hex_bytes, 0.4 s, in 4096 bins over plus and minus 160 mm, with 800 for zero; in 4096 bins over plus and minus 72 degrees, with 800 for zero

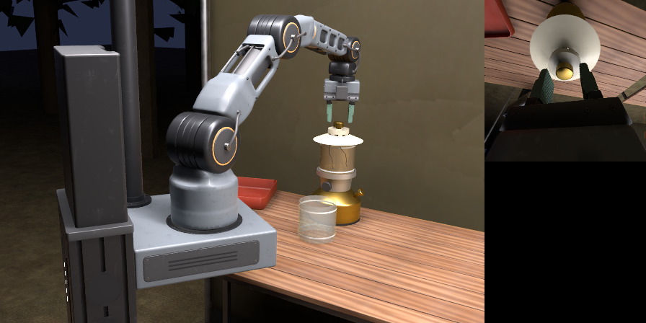R 275 291 1560, -1 100 0, 99 1 -14, 46. Base. Camera 588, 0 26 97, 100 -1 0

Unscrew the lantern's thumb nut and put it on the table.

7F78068AC7F97FE800EF4800800800
